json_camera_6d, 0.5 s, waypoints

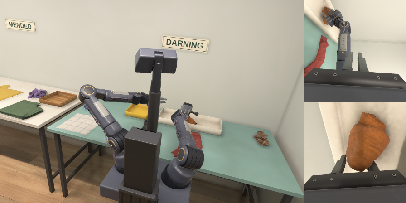R 315 150 1778, 12 46 88, -27 87 -42, 50. L 88 -8 1393, 89 7 46, 27 -88 -39, 13. Base. Camera 861, 8 -92 -40
{"right": {"position": [0.315, 0.150, 1.778], "rotation": [0.957, 0.184, -0.225, -0.265, 0.867, -0.421], "gripper": 0.050}, "left": {"position": [0.088, -0.008, 1.393], "rotation": [-0.379, -0.466, 0.799, 0.269, -0.882, -0.387], "gripper": 0.013}, "base": [0.000, 0.000, 0.000]}

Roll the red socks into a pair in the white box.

{"right": {"position": [0.280, 0.139, 1.779], "rotation": [0.957, 0.182, -0.225, -0.264, 0.867, -0.422], "gripper": 0.055}, "left": {"position": [0.088, -0.008, 1.392], "rotation": [-0.379, -0.467, 0.799, 0.269, -0.882, -0.387], "gripper": 0.013}, "base": [0.000, 0.000, 0.000]}
